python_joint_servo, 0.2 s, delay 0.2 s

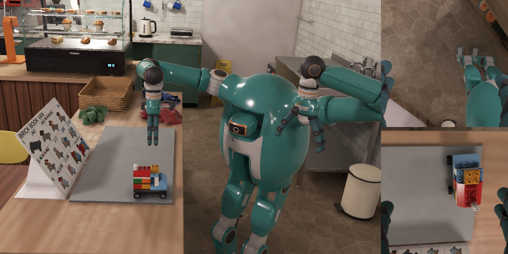R joints 94 65 -65 102 101 -95 11, 460 -192 230, 4 5 -100, 67 74 6, 126, tips 0 -75 145, 12 74 146, -12 73 146. L joints 102 101 -56 124 -54 107 -36, 286 319 340, 0 0 -100, 0 -100 0, 126, tips 0 75 145, 12 -74 147, -12 -74 147. Torso joints 482. Base. Camera 1292 769 807, -68 -62 -39, -69 72 5
right.servo_j([1.647, 1.142, -1.127, 1.784, 1.769, -1.652, 0.195])
right.gripper.move(0.126)
right.move_thumb(0.000, -0.075, 0.145)
right.move_index(0.012, 0.074, 0.146)
right.move_middle(-0.012, 0.073, 0.146)
left.servo_j([1.779, 1.762, -0.973, 2.157, -0.950, 1.871, -0.630])
left.gripper.move(0.126)
left.move_thumb(0.000, 0.075, 0.145)
left.move_index(0.012, -0.074, 0.147)
left.move_middle(-0.012, -0.074, 0.147)
torso.move(0.482)
base.move(0.000, 0.000, 0.000)

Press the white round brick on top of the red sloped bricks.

finish()
